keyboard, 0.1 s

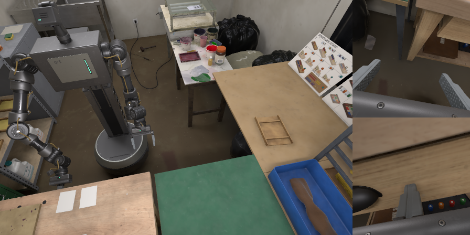R -710 1105 331, 17 27 -95, -98 0 -18, 0. L -233 993 600, 10 82 -56, -98 0 -18, 110. Base. Camera 1864, -3 77 63, 100 4 0

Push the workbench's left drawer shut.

R> d1 s6
